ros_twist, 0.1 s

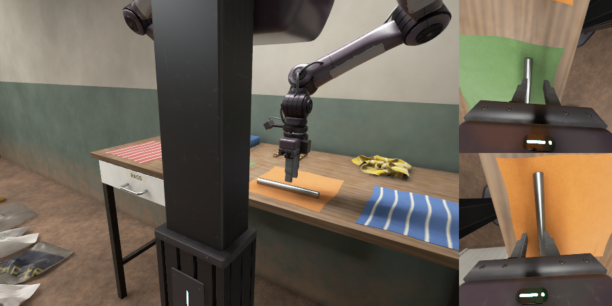R 270 -20 910, 0 0 -100, 100 0 0, 33. L 266 286 913, 0 0 -100, -100 0 0, 33. Base. Camera -460 -284 1202, 80 53 -28, 56 -83 0

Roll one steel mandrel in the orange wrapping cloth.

right_twist: {linear: {x: -0.032, y: -0.048, z: -0.007}, angular: {x: 0.00, y: 0.00, z: 0.00}}
right_gripper: {position: 0.033}
left_twist: {linear: {x: -0.025, y: -0.159, z: -0.004}, angular: {x: 0.00, y: 0.00, z: 0.00}}
left_gripper: {position: 0.033}
cmd_vel: {linear: {x: 0.000, y: 0.000}, angular: {z: 0.00}}
